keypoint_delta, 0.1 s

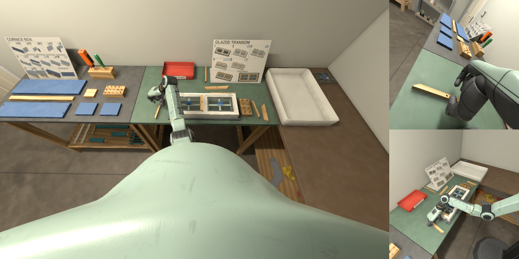R -264 737 604, -3 100 2, -92 -3 39, 15, tips 22 32 129, 23 80 130, 8 53 89, -13 48 79. Base. Head 0 62. Camera 788, 0 88 47, 100 0 0

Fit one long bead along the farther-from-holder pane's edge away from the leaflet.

R498503503506500501493500490t500500500i500500500m500500499r500500500 B500500500
